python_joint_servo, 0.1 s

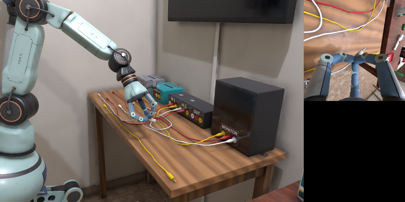R joints 25 -3 118 -40 31 123, 414 -284 84, 23 -55 -80, -47 -78 40, 1, tips 0 -9 133, 6 3 130, -8 7 133. Torso joints 24. Base. Camera 45 -1046 436, 42 85 -31, 90 -44 1
arm.servo_j([0.432, -0.054, 2.060, -0.692, 0.539, 2.145])
arm.gripper.move(0.001)
arm.move_thumb(0.000, -0.009, 0.133)
arm.move_index(0.006, 0.003, 0.130)
arm.move_middle(-0.008, 0.007, 0.133)
torso.move(0.024)
base.move(0.000, 0.000, 0.000)

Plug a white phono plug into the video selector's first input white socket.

arm.servo_j([0.388, -0.113, 2.079, -0.674, 0.493, 1.916])
arm.gripper.move(0.000)
arm.move_thumb(0.000, 0.002, 0.125)
arm.move_index(-0.004, -0.003, 0.123)
arm.move_middle(0.005, -0.003, 0.121)
